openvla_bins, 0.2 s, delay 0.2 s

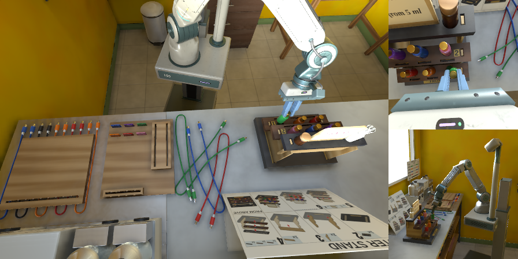R 352 -63 649, 1 69 73, -100 6 -4, 17. Base. Camera 740, 1 -40 -92

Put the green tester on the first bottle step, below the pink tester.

129 131 134 128 128 128 0 128 128 128
